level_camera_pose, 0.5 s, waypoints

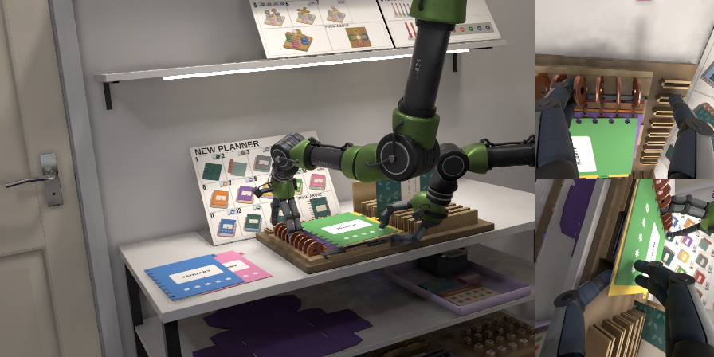R 277 459 1428, -73 55 41, -47 -84 27, 26, tips 0 -22 145, 12 21 147, -12 21 146. L 8 459 1521, -1 100 4, -36 -4 93, 126, tips 0 72 145, 12 -71 147, -12 -72 147. Base. Camera 1295, -2 21 98, 100 8 0
R569615607427555541453416527026t500500500i500500500m500500500 L502615630499600504464496593126t500500500i500500500m500500500 B500500500

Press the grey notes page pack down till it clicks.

R570608601436568536441427534027t500501500 Lm500501500
